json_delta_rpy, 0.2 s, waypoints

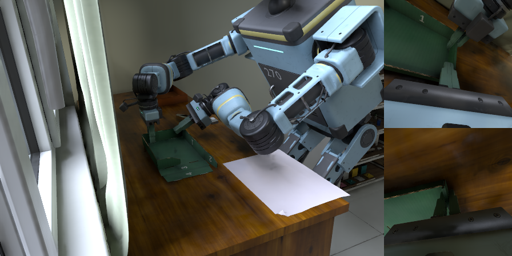R 574 -131 16, 0 0 -100, -3 -100 0, 7. L 479 -112 40, 82 -21 -53, -3 -95 32, 0. Base. Camera 807 927 492, -32 -87 -38, -93 37 -6

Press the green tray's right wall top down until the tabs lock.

{"right": {"position": {"x": 0.4, "y": 0.1, "z": 0.7}, "rotation": {"roll": 0.1, "pitch": 0.0, "yaw": -0.1}, "grip": 0.07}, "left": {"position": {"x": 0.0, "y": -0.1, "z": -4.0}, "rotation": {"roll": 0.4, "pitch": 0.8, "yaw": -0.2}}}
